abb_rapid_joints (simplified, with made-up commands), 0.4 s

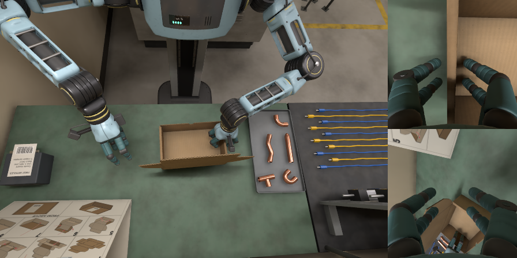R joints 120 65 -122 116 -97 51 31, 539 -230 196, 50 21 -84, -78 -32 -55, 50, tips 19 -33 131, 19 33 131, -19 33 131, -19 -33 131. L joints 60 38 -75 104 -122 88 -23, 473 124 34, 16 1 -99, 6 -100 0, 34, tips 19 25 131, 19 -25 131, -19 -25 131, -19 25 131. Torso joints 720. Base. Camera 667 -48 795, -31 7 -95, 4 100 6
T_ROB_R: MoveAbsJ [120.2,64.8,-121.9,115.5,-97.2,51.4,31.2], v10, fine, tool0;
T_ROB_R: g_MoveTo 50.3;
T_ROB_R: Set_thumb [18.6,-33.2,131.1];
T_ROB_R: Set_index [18.6,33.3,130.8];
T_ROB_R: Set_middle [-18.6,32.6,130.8];
T_ROB_R: Set_ring [-18.6,-32.7,130.9];
T_ROB_L: MoveAbsJ [59.8,37.8,-75.2,104.5,-122.3,87.6,-23.2], v10, fine, tool0;
T_ROB_L: g_MoveTo 33.9;
T_ROB_L: Set_thumb [18.8,24.8,130.6];
T_ROB_L: Set_index [18.6,-25.4,131.2];
T_ROB_L: Set_middle [-18.6,-25.3,130.8];
T_ROB_L: Set_ring [-18.6,25.1,130.6];
Set_torso [720.0];
Set_base [0.0,0.0,0.0];

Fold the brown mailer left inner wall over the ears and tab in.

T_ROB_R: g_MoveTo 50.2;
T_ROB_R: Set_thumb [18.6,-33.0,130.9];
T_ROB_R: Set_index [18.6,32.9,130.8];
T_ROB_R: Set_middle [-18.6,32.7,130.7];
T_ROB_R: Set_ring [-18.6,-32.7,130.8];
T_ROB_L: MoveAbsJ [65.1,37.0,-70.8,104.1,-113.1,95.7,-24.6], v150, fine, tool0;
T_ROB_L: g_MoveTo 33.8;
T_ROB_L: Set_thumb [18.8,25.0,130.7];
T_ROB_L: Set_index [18.6,-25.3,131.3];
T_ROB_L: Set_middle [-18.6,-25.4,130.3];
T_ROB_L: Set_ring [-18.6,25.4,130.7];
